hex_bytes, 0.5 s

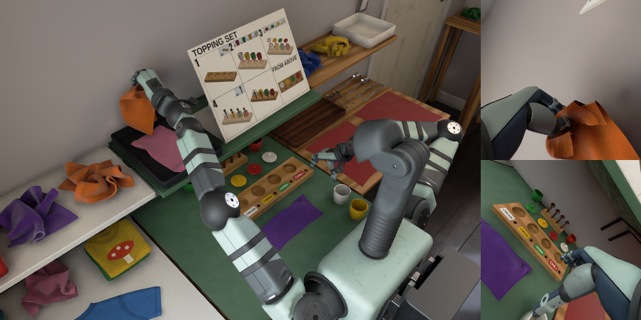R 281 985 983, 0 100 -1, -68 0 74, 81, tips 13 -11 103, 18 87 105, 3 90 106, -10 91 103. L -292 615 990, -61 45 66, 30 90 -33, 0, tips 11 -31 104, 18 -40 105, 4 -41 106, -11 -38 103. Base. Camera 1165, -1 69 73, 100 1 0

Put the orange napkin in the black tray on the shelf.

8048007FF8008008000108008008008008008008008008008008008007FC9827B36B88007FCFFF800800800800800800800800800800800800800800800
